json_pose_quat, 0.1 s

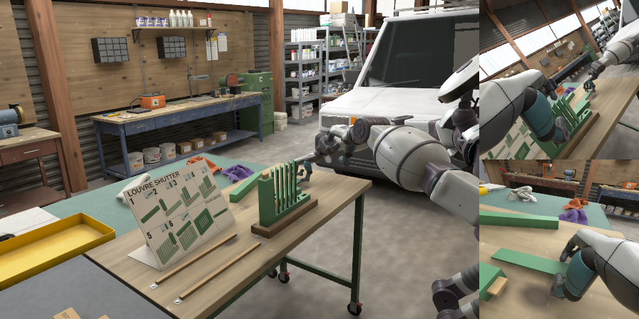R 814 -311 18, 16 39 -91, 93 -36 1, 18, tips 24 31 134, 26 83 135, 9 55 86. L 566 186 325, 32 -38 -87, -58 65 -50, 29, tips 24 -24 133, 24 -92 135, 9 -54 92. Base. Camera 423 1444 708, 36 -88 -30, -93 -36 -6
{"right": {"position": [0.814, -0.311, 0.018], "rotation": [0.119, -0.803, -0.555, -0.182], "gripper": 0.018, "thumb": [0.024, 0.031, 0.134], "index": [0.026, 0.083, 0.135], "middle": [0.009, 0.055, 0.086]}, "left": {"position": [0.566, 0.186, 0.325], "rotation": [0.086, -0.342, 0.904, -0.243], "gripper": 0.029, "thumb": [0.024, -0.024, 0.133], "index": [0.024, -0.092, 0.135], "middle": [0.009, -0.054, 0.092]}, "base": [0.000, 0.000, 0.000]}

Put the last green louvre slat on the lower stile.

{"right": {"position": [0.816, -0.307, 0.042], "rotation": [0.084, -0.812, -0.562, -0.135], "gripper": 0.003, "thumb": [0.024, 0.036, 0.132], "index": [0.027, 0.077, 0.133], "middle": [0.009, 0.055, 0.082]}, "left": {"thumb": [0.024, -0.024, 0.134], "middle": [0.009, -0.054, 0.093]}}
